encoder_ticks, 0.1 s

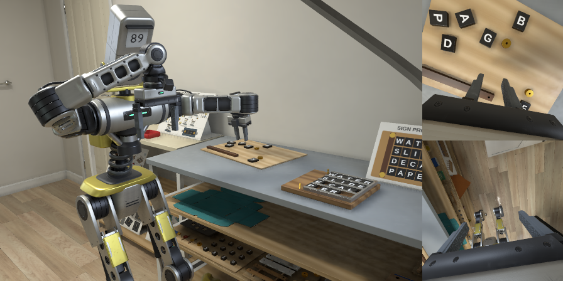R joints 109 33 -74 100 -68 112 -106, 386 -120 307, 0 0 -100, 0 -100 0, 110. L joints 90 36 94 108 -79 -79 -53, 56 642 86, -1 21 -98, 100 5 0, 40. Torso joints 397. Base. Camera 1195 -724 519, -68 69 -24, 71 70 -4
3287,2424,1207,3188,1273,3323,841,110,3068,2460,3115,3275,1149,1145,1449,40,397,0,0,2048

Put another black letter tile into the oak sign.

3288,2424,1207,3188,1273,3324,840,110,3061,2599,3116,3194,1153,1134,1397,40,397,0,0,2048
